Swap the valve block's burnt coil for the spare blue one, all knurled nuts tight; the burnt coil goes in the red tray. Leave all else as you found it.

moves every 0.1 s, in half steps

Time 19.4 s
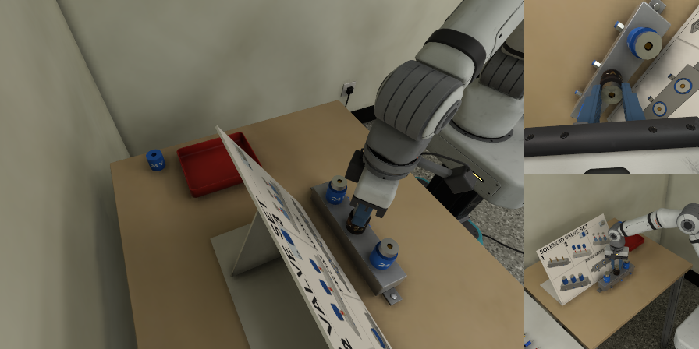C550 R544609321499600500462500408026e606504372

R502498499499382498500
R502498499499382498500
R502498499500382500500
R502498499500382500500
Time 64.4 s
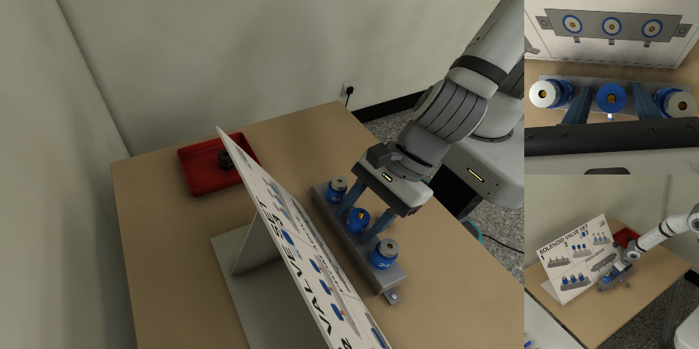C550 R542616319460588475447500585052e614499378

hold
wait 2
R506486504
R511470507
R519454512501500497500
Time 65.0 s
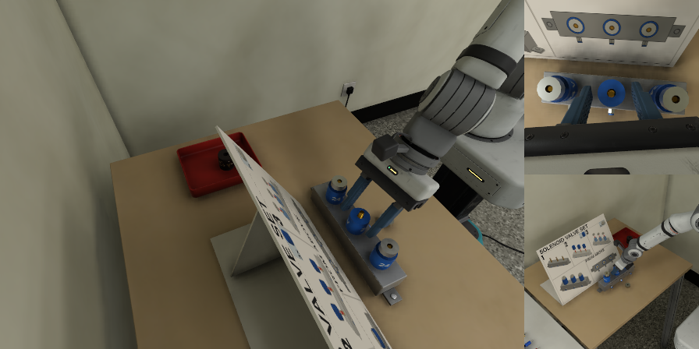C550 R544612320460588475447500585052e617497380

R525452514504502494500
R530476516508504486500
R536506516511504479500
R542530516516506468500
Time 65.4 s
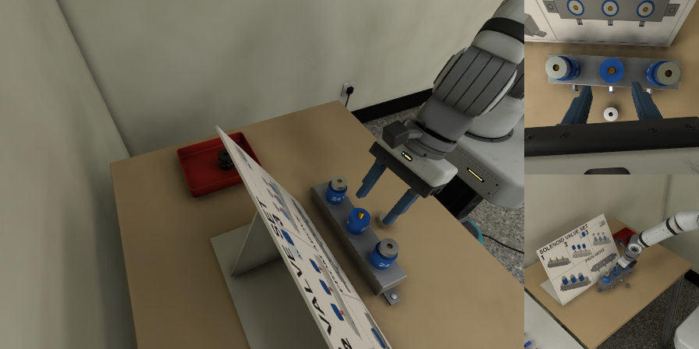C550 R551609324471594482449501586052e621495383

R548542518519508465500
R548544518521510464500
R543540518520508467500
R533528513515506477500
